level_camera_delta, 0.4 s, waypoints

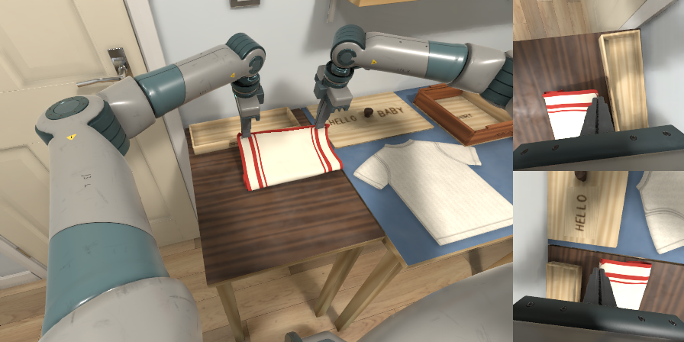R 183 500 661, -6 97 22, 23 23 -95, 2. L -41 497 619, -4 97 22, -22 -23 95, 2. Base. Camera 598, -1 73 68, 100 2 0

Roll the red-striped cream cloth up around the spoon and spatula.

R499544508502500499498 L497547509502500501498 B500500500
